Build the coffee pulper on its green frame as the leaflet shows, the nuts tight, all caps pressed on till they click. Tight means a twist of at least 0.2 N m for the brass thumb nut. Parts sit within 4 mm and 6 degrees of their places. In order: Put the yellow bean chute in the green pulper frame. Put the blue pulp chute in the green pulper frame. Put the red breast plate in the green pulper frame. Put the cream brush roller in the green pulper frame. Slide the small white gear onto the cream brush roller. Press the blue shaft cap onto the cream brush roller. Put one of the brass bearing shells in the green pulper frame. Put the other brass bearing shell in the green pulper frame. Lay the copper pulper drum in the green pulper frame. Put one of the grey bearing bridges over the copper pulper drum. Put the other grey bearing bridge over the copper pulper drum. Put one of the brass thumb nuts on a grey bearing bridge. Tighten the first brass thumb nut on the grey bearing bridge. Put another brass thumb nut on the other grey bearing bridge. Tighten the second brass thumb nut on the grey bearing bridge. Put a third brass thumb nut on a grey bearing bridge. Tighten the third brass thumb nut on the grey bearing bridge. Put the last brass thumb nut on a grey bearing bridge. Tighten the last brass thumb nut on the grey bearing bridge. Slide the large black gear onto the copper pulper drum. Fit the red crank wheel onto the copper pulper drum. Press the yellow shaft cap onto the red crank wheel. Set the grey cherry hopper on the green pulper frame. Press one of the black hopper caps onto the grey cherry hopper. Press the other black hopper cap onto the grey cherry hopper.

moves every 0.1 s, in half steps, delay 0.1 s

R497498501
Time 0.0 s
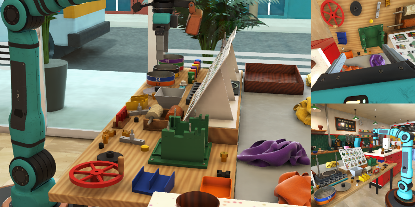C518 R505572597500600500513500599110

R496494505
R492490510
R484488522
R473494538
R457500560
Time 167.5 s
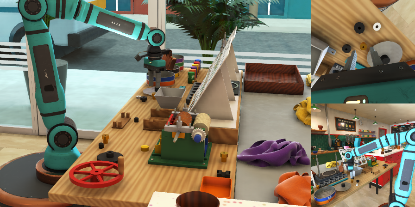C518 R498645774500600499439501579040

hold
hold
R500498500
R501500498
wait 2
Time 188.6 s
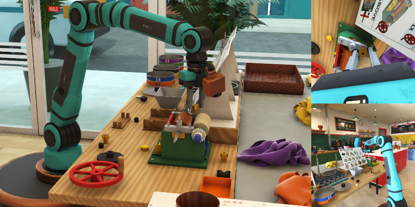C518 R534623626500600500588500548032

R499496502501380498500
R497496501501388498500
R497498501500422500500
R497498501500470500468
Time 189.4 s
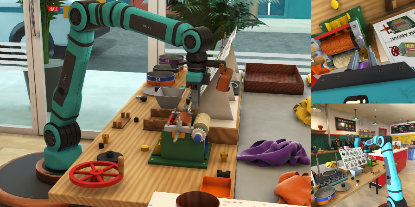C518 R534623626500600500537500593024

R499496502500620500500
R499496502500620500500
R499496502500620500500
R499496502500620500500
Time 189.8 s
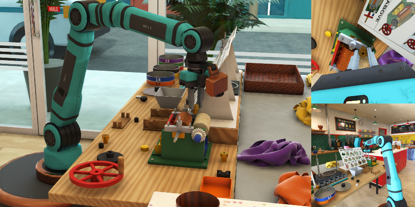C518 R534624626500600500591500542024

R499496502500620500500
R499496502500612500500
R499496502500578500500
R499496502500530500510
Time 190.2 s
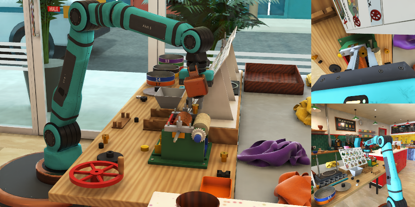C518 R534624626500600500595500468024

R499496502500466500507
R499496502500418500500
R499496502500388500500
R497496501498380499500
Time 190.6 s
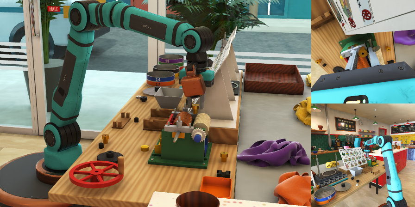C518 R534623626500600501597500475031

R497496503498380499500
R497498503501380498500
R499498504500380500500
R499498502500380500500
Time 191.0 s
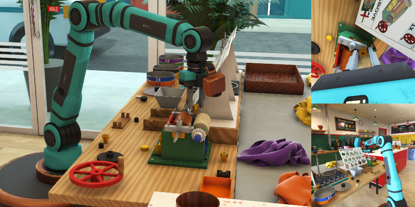C518 R534623626500600500588500548031

R499496502500380500500
R497496501501388498500
R497496501501424498500
R497496501500464500500
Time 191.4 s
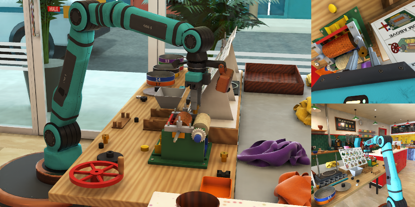C518 R534623626500600500531500595031

hold
R499498502
hold
R499498504500506500468
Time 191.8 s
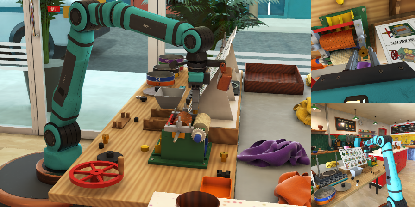C518 R534623626500600500515500599031

R499496502500542500500
R497496501500582500500
R497496501500612500500
R497496501500620500500
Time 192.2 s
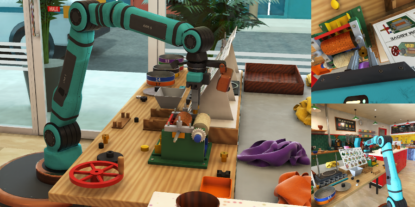C518 R534623626500600500537500593025

R499496502500620500500
R499496504500620500500
R499496504500620500500
R499496504500620500500
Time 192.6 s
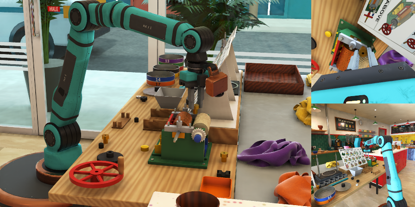C518 R534623626500600500591500542025

R499496502500618500500
R499496502500612500500
R499496502500578500500
R499496502500530500510
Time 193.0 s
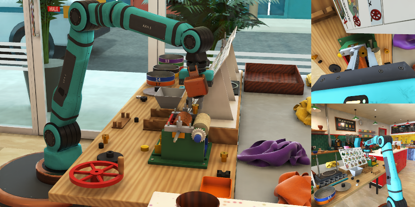C518 R534623626500600500595500469025

R499496502500466500507
R499496502500418500500
R499498504500390500500
R499498504498380499500
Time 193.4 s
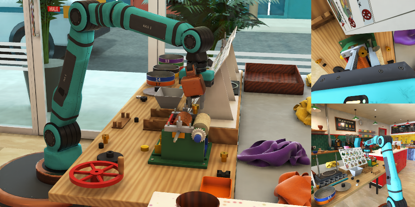C518 R534623626500600501597500475032

R497498503498380499500
R497496501500380500500
R497496501500380500500
R499496502501380498500
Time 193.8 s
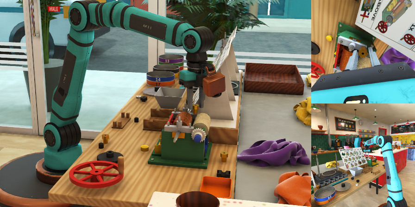C518 R534623626500600500588500548032

R499496502501380498500
R497496501500388500500
R497498501500422500500
R497498501500470500468
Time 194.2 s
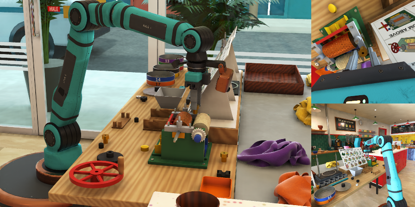C518 R534623626500600500531500595032

R499496502500534500500
R499496502500582500500
R499496502500612500500
R499496502500620500500
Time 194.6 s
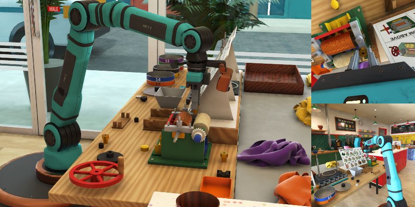C518 R534623626500600500537500593023

R499496502500622500500
R499496502500622500500
R499496502500620500500
R499496502500620500500
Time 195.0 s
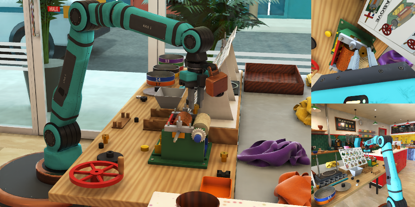C518 R534623626500600500591500542023

R499496502500620500500
R499496502500614500500
R499496502500580500500
R499496502500532500510
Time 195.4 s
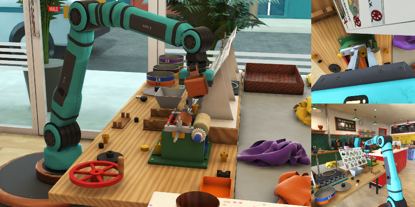C518 R534624626500600500595500469023

R499496502500468500509
R499496502500418500500
R499498502500390500500
R497498503500382500500
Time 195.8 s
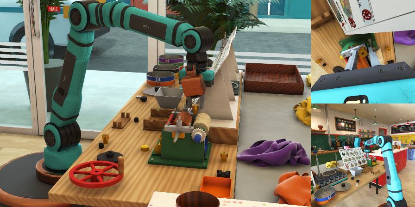C518 R534623626500600500597500475032

R497498503500380500500
R497496503501380498500
R499496502501380498500
R499496502501380498500
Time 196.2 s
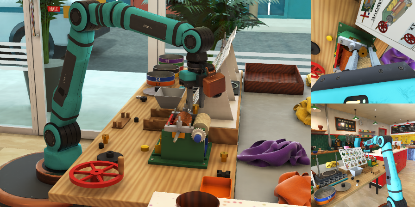C518 R534624626500600500588500548032

R499496502498380499500
R497496501498388499500
R497496501500422500500
R497496501500470500468
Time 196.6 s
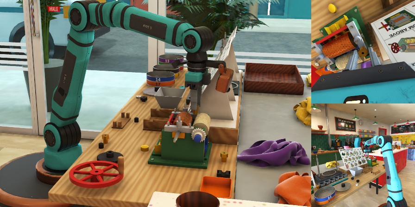C518 R534623626500600500531500595032

R499498502500534500500
R499498502500582500500
R499498502501612498500
R499498502501620498500
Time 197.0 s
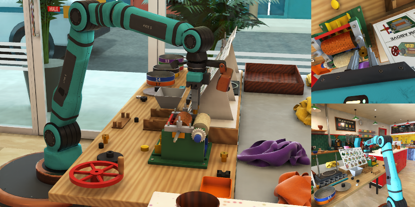C518 R534623626500600500537500593025

R499498502500620500500
R499498502500620500500
R499498502500620500500
R499498502500620500500
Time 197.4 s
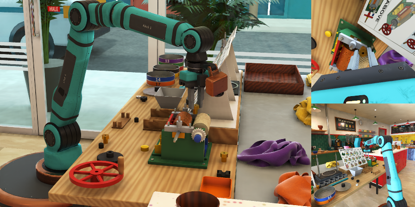C518 R534623626500600500591500542025

R499498502500620500500
R499498502500612500500
R499498502500578500500
R499498502500530500510
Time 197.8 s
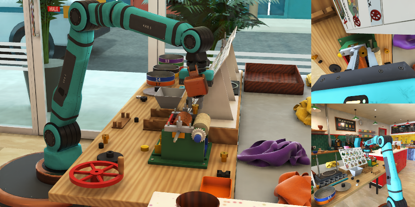C518 R534623626500600500595500468025

R499498502500466500507
R499496502500418500500
R499496504500388500500
R497496503500380500500
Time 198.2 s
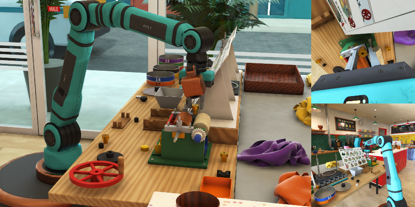C518 R534624626500600500597500475032

R497496503500380500500
R497496501501380498500
R499496502501380498500
R499498502501380498500
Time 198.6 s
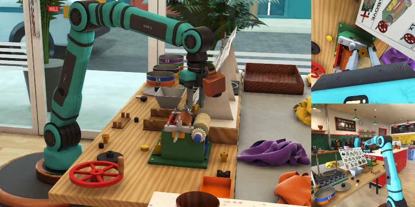C518 R534623626500600500588500548032

R499498502500380500500
R497496501500388500500
R497496501500424500500
R497496501501464498500
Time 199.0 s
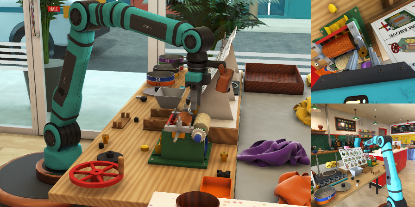C518 R534623626500600500531500595032

hold
hold
hold
R499498504500542500468
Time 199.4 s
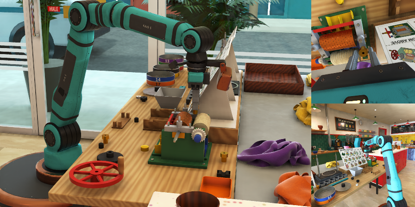C518 R534623626500600501515499599032

R499498504500584500500
R499496502500614500500
R497496501499620502500
R499496502499620502500
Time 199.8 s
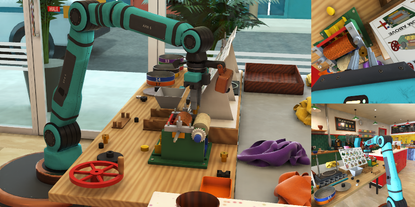C518 R534623626500600501553499585024

R499496502499620502500
R499496504498620499500
R499496504498620499500
R499496502499620502500
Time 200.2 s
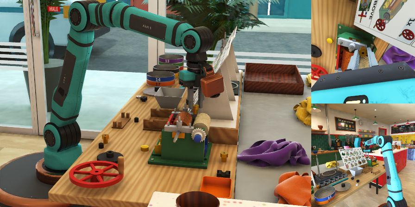C518 R534623626500600501597500524024

R499496502500612500500
R499496502500578500500
R499496502500530500510
R499496502500468500508
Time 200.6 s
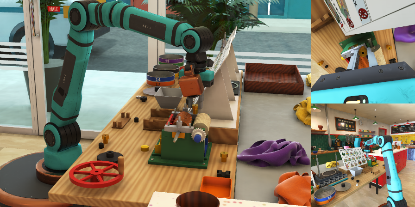C518 R534623626500600500590500457024

R499496502500418500500
R499498504500388500500
R499498504500380500500
R499496504500380500500
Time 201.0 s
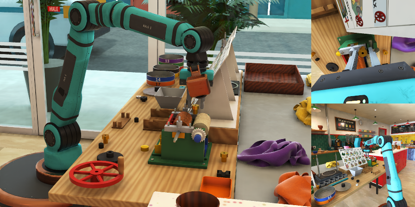C518 R534623626500600500600500493032

R497496501500380500500
R497496501501380498500
R497498501501380498500
R499496502501380498500
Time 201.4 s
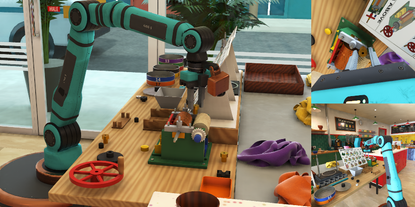C518 R534623626500600500577500564032

R499496502498388499500
R499496502498422499500
R497498503500470500468
R497498501500530500500
